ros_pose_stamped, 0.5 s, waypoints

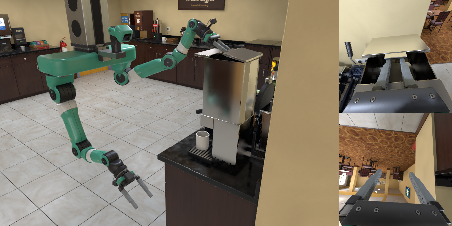R 534 -200 65, 84 0 -54, 0 100 0, 80. L 588 397 625, 87 0 -50, 0 -100 0, 25. Base. Camera 1214 -823 862, -59 71 -39, 77 64 -1
right_pose: {position: {x: 0.5343, y: -0.1997, z: 0.0647}, orientation: {x: 0.000, y: 0.878, z: 0.000, w: 0.479}}
right_gripper: {position: 0.0800}
left_pose: {position: {x: 0.5876, y: 0.3965, z: 0.6251}, orientation: {x: -0.865, y: 0.000, z: -0.501, w: 0.000}}
left_gripper: {position: 0.0249}
base: {forward: 0.0000, left: 0.0000, turn_left: 0.000}

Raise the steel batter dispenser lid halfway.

right_pose: {position: {x: 0.5345, y: -0.1996, z: 0.0647}, orientation: {x: 0.000, y: 0.878, z: 0.000, w: 0.479}}
left_pose: {position: {x: 0.6038, y: 0.3965, z: 0.6684}, orientation: {x: -0.815, y: -0.001, z: -0.580, w: 0.000}}
base: {forward: -0.0002, left: 0.0004, turn_left: 0.000}
